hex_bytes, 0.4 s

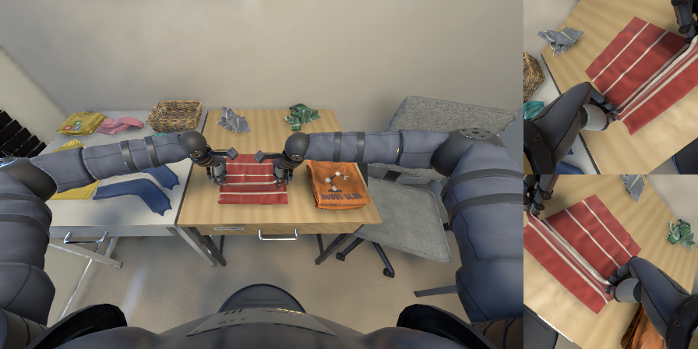R 64 544 381, 3 95 -30, -21 30 93, 0, tips 14 47 124, 23 53 126, 3 51 126, -13 47 121, -27 49 109. L -150 541 388, -1 95 -30, -18 -30 -94, 0, tips 15 -44 124, 22 -50 126, 5 -47 126, -12 -47 122, -28 -49 109. Base. Head 0 52. Camera 1407, 0 79 61, 100 0 0

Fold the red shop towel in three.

7B897188489F7D67F5FEC8008008008008008008008008008008008008008008007B36628937647EF7F8FFF800800800800800800800800800800800800800800800800800800800800
